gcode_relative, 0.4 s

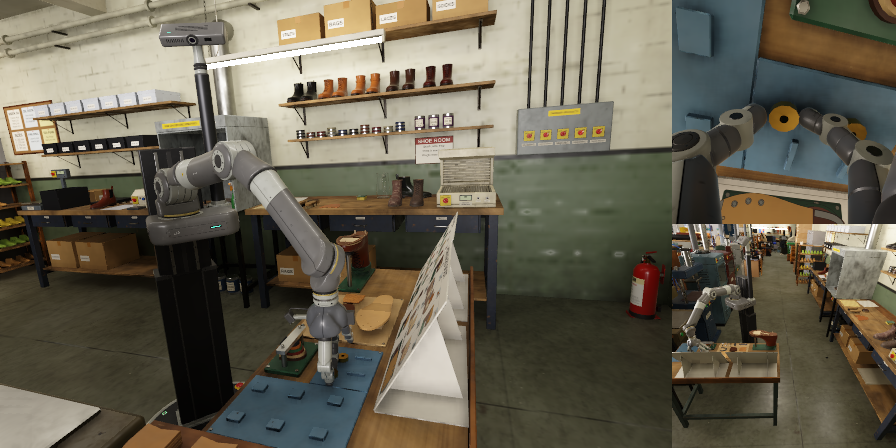R 728 214 832, 0 0 -100, -78 63 0, 30, tips 0 -29 176, 30 121 160, 0 24 178, -30 125 157. Base. Camera 1471 -145 1367, -86 46 -21, 49 87 -7

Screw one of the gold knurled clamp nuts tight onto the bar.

G91 G1 X0.3 Y0.4 Z-0.4 A0.0 B0.0 C0.0 S24.2
M100 (thumb) 0.0 0.1 0.9
M100 (middle) 0.0 -7.2 0.1
